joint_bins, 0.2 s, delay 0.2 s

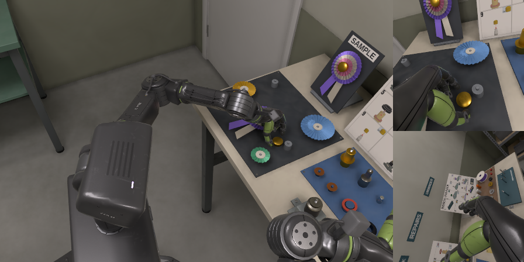R joints 135 51 -87 112 -124 94 -9, 511 -245 420, 95 31 -6, 28 -91 -31, 96, tips 15 -12 123, 21 106 124, 4 106 125, -13 107 122, -28 104 102. L joints 69 60 -60 112 50 -79 87, 545 272 23, 21 -31 -93, -84 -54 -1, 29, tips 15 -16 124, 15 -77 125, 6 -43 75, -10 -40 66, -21 -39 59. Torso joints 223. Base. Camera 100 -394 965, 17 62 -77, 96 -27 -1

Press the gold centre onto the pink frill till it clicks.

128 128 128 128 128 128 128 255 128 128 128 128 128 128 128 128 128 128 128 128 128 128 128 127 128 128 128 127 128 128 78 128 128 128 128 128 128 128 128 128 128 128 128 128 128 128 128 128 128 128
